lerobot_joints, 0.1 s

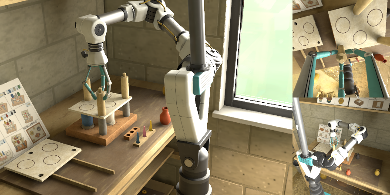R joints 123 29 -103 104 -66 86 24, 440 -20 229, -2 -1 -100, -68 -73 2, 29, tips 0 -20 199, 18 10 199, -19 12 199. Torso joints 290. Base. Camera -429 1189 887, 43 -80 -41, -88 -47 -2
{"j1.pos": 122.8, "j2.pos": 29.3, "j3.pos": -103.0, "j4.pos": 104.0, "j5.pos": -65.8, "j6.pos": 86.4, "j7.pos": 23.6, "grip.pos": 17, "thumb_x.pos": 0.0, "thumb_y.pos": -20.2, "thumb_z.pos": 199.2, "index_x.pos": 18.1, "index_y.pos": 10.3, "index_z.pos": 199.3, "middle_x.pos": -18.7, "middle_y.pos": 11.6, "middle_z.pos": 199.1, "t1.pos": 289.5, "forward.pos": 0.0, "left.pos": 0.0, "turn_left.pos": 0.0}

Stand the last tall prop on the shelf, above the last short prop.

{"j1.pos": 122.7, "j2.pos": 29.3, "j3.pos": -103.1, "j4.pos": 104.0, "j5.pos": -65.9, "j6.pos": 86.3, "j7.pos": 23.6, "grip.pos": 18, "thumb_x.pos": 0.0, "thumb_y.pos": -22.4, "thumb_z.pos": 199.2, "index_x.pos": 19.3, "index_y.pos": 11.6, "index_z.pos": 199.5, "middle_x.pos": -20.1, "middle_y.pos": 12.9, "middle_z.pos": 199.2, "t1.pos": 289.5, "forward.pos": 0.0, "left.pos": 0.0, "turn_left.pos": 0.0}
